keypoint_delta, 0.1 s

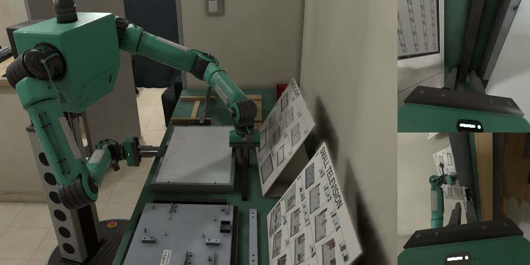R -206 780 1377, 100 0 -10, 0 100 0, 14. L 130 799 1306, 1 100 -1, -99 1 11, 33. Base. Camera 814, -3 46 89, 100 5 0

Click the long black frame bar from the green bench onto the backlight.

R501500500 L500500500533500496468500504 B500500500
